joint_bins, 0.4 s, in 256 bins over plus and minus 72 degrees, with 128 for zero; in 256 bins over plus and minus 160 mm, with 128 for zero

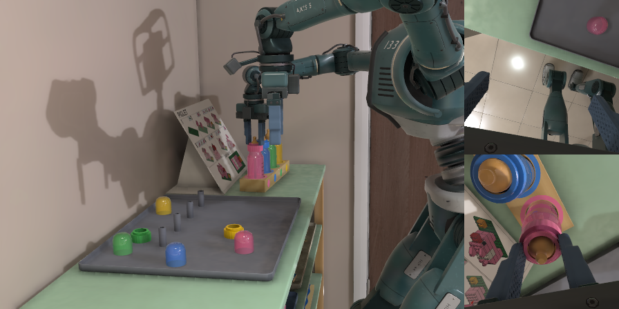R joints 89 69 -96 86 -90 83 -44, 470 -440 159, 0 -1 -100, -88 48 0, 38. L joints -30 123 38 121 116 -78 48, 365 274 293, 0 0 -100, 0 -100 0, 110. Torso joints 390. Base. Camera 309 1414 468, 12 -97 -19, -99 -12 -3

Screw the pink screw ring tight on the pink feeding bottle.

128 127 126 127 128 127 213 64 128 128 128 128 128 128 128 255 128 128 128 128
